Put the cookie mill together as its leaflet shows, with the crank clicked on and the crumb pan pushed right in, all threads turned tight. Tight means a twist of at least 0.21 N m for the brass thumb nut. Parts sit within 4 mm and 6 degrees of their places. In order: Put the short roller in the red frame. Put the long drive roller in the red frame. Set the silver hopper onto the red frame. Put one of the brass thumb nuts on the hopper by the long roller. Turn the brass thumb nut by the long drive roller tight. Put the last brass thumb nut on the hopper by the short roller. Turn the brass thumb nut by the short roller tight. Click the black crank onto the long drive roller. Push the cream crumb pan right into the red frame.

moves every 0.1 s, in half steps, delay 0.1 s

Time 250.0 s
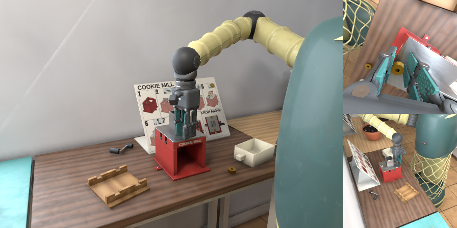C517 R512577447501600501440500580026e587490535

hold
R495502496499502502500
hold
R495502496499502502510
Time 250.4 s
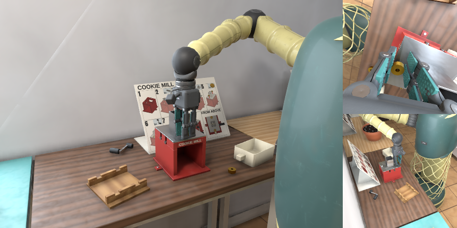C517 R512577447501600501447499585026e588488535

R495502496497502503506
hold
hold
R495502496499500502500
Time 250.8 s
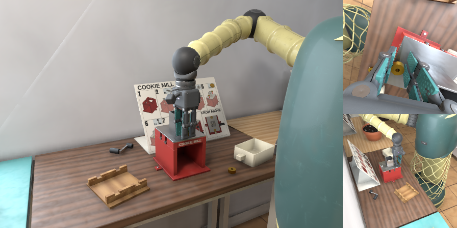C517 R512577447501600501448500585031e588488535

hold
R502500501499498502500
R504498498500474500500
R507498495500442500500e502516507
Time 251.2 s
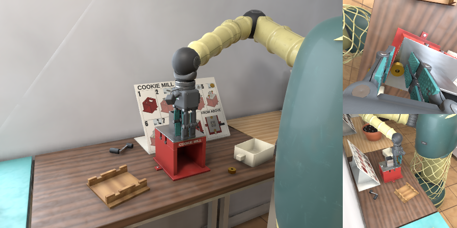C517 R512577447500600501441500581032e588489535

R509498492500418500500e503520508
R512500495500404500500e503518505
R512500495500398500500e505518507
R512500495500396500500e505518507
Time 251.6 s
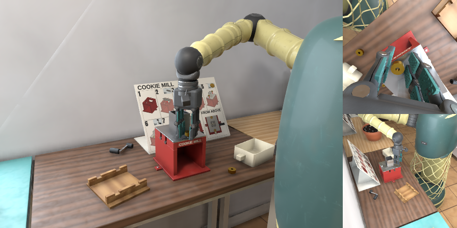C517 R514577446500600500403500524032e589493537

R513502498501398498500e505522510
R511500502503400500500e506522508
R510500504502402501500
R509500505500402500500
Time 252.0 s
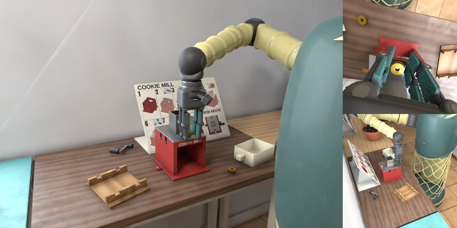C517 R516577446500600501410500456032e590497538

R509500508501402498500
R508500509501402498500e512524511
R505500510500402500500
R504500511500400500500
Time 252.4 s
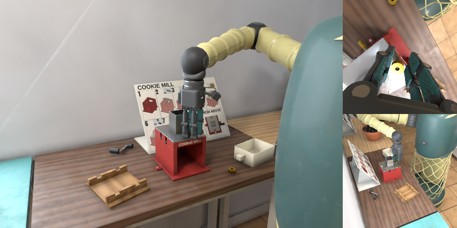C517 R518577448500600500464500407032e593501540

R501500511501404498500
R499500507501422498500
R498500506500444500490e505514504
R499500504502470501500
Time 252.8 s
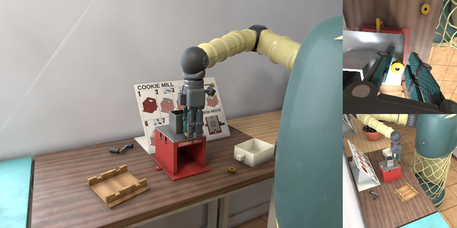C517 R518577450500600500529500404032e595504541

R502500501502490501500
hold
R501500498500504500494
R501500496500528500500
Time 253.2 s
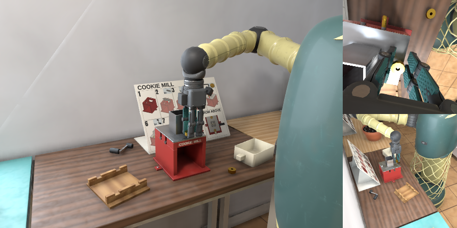C517 R518577450500600500537500407027e596505542

R502500491500558500500
R502500489500580500500
R501500487498592499500e490486494
R496500486498600499500e486492495
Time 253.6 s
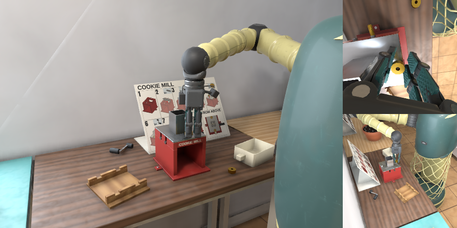C517 R518577449500600501490501400027e595502541

R496500486498600499500
R493500486497600500500
R492500488499600502500
R491500489499598502500e488486492
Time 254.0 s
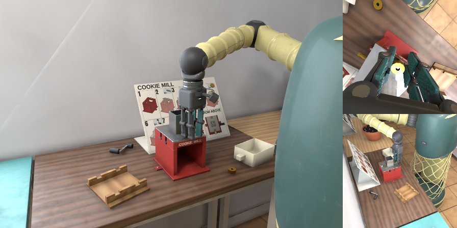C517 R517577447500600501424501435027e591499539

R488500492497598500500e490490494
R487500494497600500500e491486495
R487500497499602502500e492484493
R486500498499602502500e495482493
